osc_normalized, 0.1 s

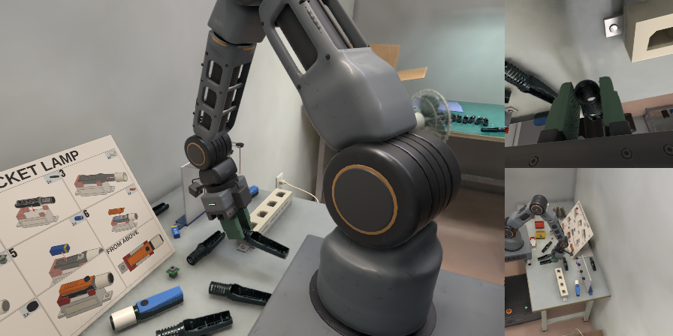R 342 -153 87, -33 -4 -94, -4 -100 6, 25. Base. Camera 47 375 490, 41 -82 -40, -90 -44 0

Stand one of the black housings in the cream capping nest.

[0.000, -0.061, 0.044, -0.050, -0.095, 0.006, 0.58, 0.000, 0.000, 0.000]
